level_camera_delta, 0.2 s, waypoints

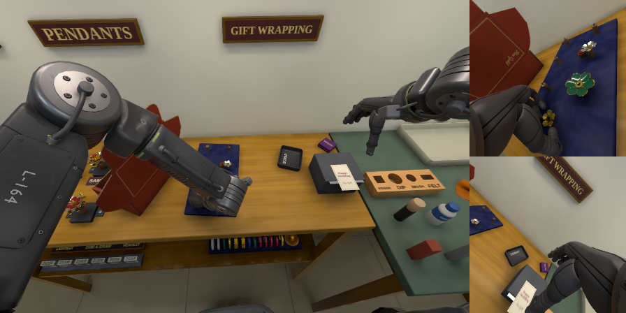R 274 308 331, 0 100 0, -9 0 100, 81, tips 13 -10 103, 18 89 104, 3 90 105, -11 90 102, -24 88 86. L -80 554 291, 0 100 0, 77 0 -64, 23, tips 13 -15 90, 14 -64 91, 5 -37 63, -9 -34 56, -18 -33 50. Base. Camera 565, 0 76 65, 100 0 0

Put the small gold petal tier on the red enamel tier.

R500500500500500500500 L500500500500500500499t500498500i501503500m500500500r500500500l500500500
